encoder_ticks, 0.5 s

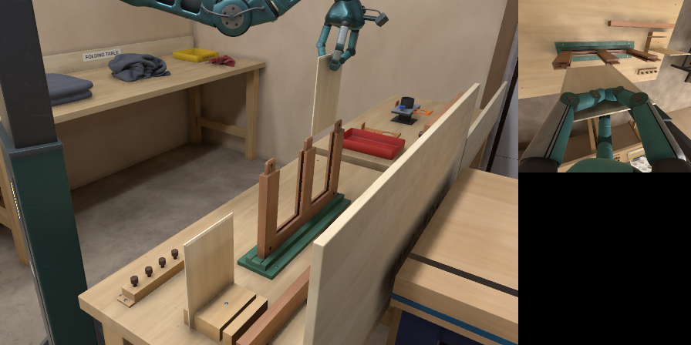R joints 36 67 61 7 -103 155, 533 -353 1218, -27 -5 -96, -95 18 26, 0, tips 0 -6 151, 5 3 150, -11 7 153. Torso joints 792. Base. Camera -242 -1106 1422, 54 73 -43, 81 -58 3
2460,2808,2745,2123,874,3808,0,0,-6,151,5,3,150,-11,7,153,792,0,0,2048

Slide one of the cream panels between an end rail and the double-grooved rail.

2461,2772,2753,2123,903,3804,36,0,20,132,-24,-14,122,27,-15,119,792,0,0,2048
